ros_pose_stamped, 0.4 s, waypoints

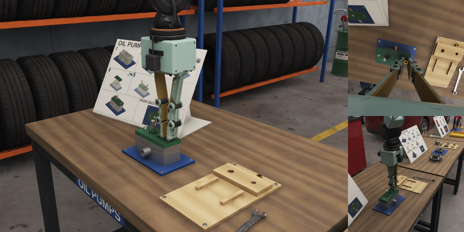R 764 234 104, 0 0 -100, 77 -64 0, 12. Base. Camera 873 -644 467, -10 93 -34, 99 11 -1
pose: {position: {x: 0.7642, y: 0.2344, z: 0.1035}, orientation: {x: 0.905, y: 0.425, z: -0.002, w: 0.000}}
gripper: {position: 0.0118}
base: {forward: 0.0000, left: 0.0000, turn_left: 0.000}

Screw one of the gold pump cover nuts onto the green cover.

pose: {position: {x: 0.7646, y: 0.2347, z: 0.1021}, orientation: {x: 0.995, y: 0.105, z: 0.001, w: 0.001}}
gripper: {position: 0.0000}
base: {forward: 0.0002, left: -0.0003, turn_left: 0.000}
